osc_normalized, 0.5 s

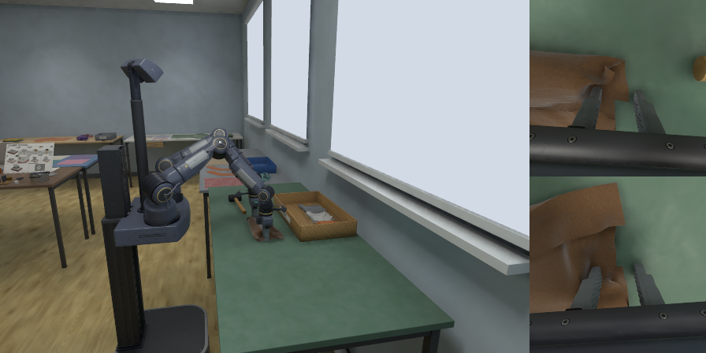R 539 -182 13, -1 1 -100, 1 -100 -1, 39. L 528 93 14, 0 0 -100, -1 100 0, 39. Base. Camera 260 -1587 688, 19 95 -25, 98 -19 0

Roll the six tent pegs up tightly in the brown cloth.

[-0.001, 0.022, -0.003, -0.009, 0.001, 0.001, 0.45, 0.001, -0.023, -0.004, -0.002, 0.001, -0.001, 0.47, 0.000, 0.000, 0.000]
